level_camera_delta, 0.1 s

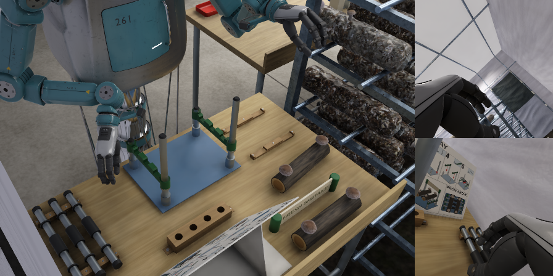R -230 932 782, 10 94 -32, -17 -30 -94, 35, tips 15 22 124, 23 71 125, 6 72 126. L 282 585 918, 51 57 -64, -36 82 45, 33, tips 15 -23 124, 24 -71 126, 7 -70 125. Base. Camera 1066, 2 70 71, 100 -3 0

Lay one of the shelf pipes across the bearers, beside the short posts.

R482512477497529499501t500500500m500500500 L500500500i500500500m500500500 B500500500
